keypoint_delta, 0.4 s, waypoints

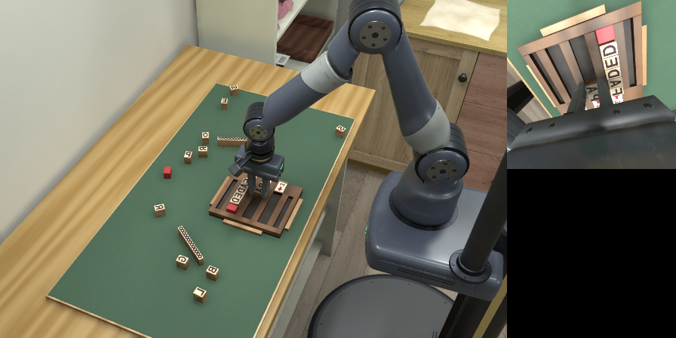R 20 1031 980, 0 100 0, -92 0 39, 23. Base. Camera 1079, 0 70 72, 100 -1 0

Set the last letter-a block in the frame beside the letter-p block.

R500502500513500495485500506 B500500500
